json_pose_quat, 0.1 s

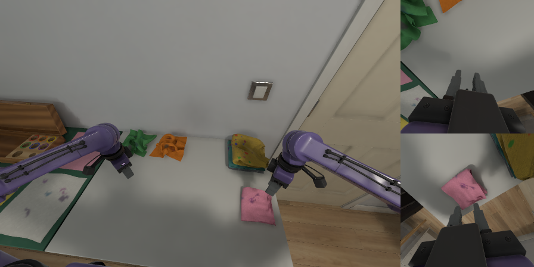R 390 -227 932, -15 9 -98, 86 -49 -18, 30. L 410 335 913, 0 0 -100, -63 -77 0, 30. Base. Head 6 46. Camera 131 8 1455, 69 7 -72, 10 -100 0
{"right": {"position": [0.390, -0.227, 0.932], "rotation": [0.077, -0.861, -0.501, 0.043], "gripper": 0.030}, "left": {"position": [0.410, 0.335, 0.913], "rotation": [0.001, 0.942, -0.336, 0.000], "gripper": 0.030}, "base": [0.000, 0.000, 0.000], "head": [0.100, 0.799]}

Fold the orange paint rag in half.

{"left": {"position": [0.410, 0.335, 0.912]}, "base": [0.000, 0.000, 0.103]}
